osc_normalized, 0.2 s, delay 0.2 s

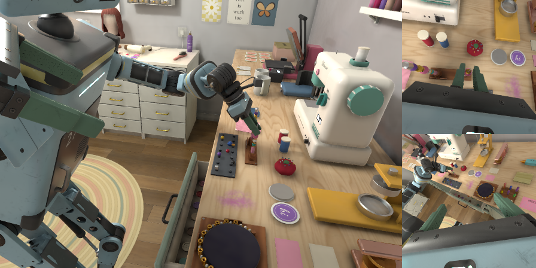R 268 -319 410, 62 48 -62, 49 -86 -17, 110. L 615 128 130, 62 -17 -77, -30 -95 -3, 19. Base. Camera 406 -601 529, 3 86 -50, 100 -1 4

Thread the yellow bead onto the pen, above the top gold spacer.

[0.000, 0.000, 0.000, 0.000, 0.000, 0.000, -1.00, -0.115, 0.067, -0.008, 0.000, 0.000, 0.000, 0.66, 0.000, 0.000, 0.000]
